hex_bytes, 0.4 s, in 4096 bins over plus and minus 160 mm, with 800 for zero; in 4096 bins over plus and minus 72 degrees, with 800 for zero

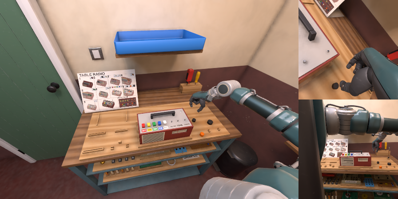R 278 474 487, 0 100 0, -56 0 83, 21, tips 15 21 124, 15 72 125, 6 43 74, -10 40 66, -21 39 60. Base. Head -31 40. Camera 636, 0 64 77, 100 0 0

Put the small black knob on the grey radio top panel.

6897A4B637EF7FE788C71800800800800800800800800800800800800800800800800800800800800
